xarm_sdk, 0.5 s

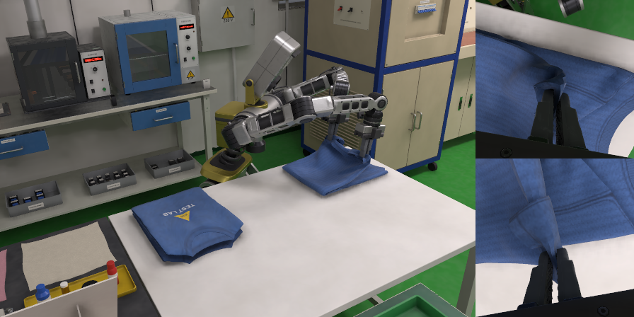R 518 -46 114, -10 -14 -98, 57 80 -18, 8. L 357 66 115, -10 -15 -98, 57 81 -18, 5. Base. Camera 779 -1644 854, -41 80 -43, 90 44 -3
right.set_servo_cartesian([517.6, -45.5, 113.8, -169.8, 0.1, 144.3])
right.set_gripper_position(59)
left.set_servo_cartesian([357.4, 65.7, 114.7, -169.9, 0.2, 144.9])
left.set_gripper_position(42)
base.move(0.0, 0.0, 0.0)

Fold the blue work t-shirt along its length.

right.set_servo_cartesian([533.3, -21.2, 84.3, -169.9, 0.2, 144.3])
right.set_gripper_position(52)
left.set_servo_cartesian([374.1, 89.5, 84.3, -169.9, 0.2, 145.0])
left.set_gripper_position(36)
base.move(-0.1, 0.0, 0.0)
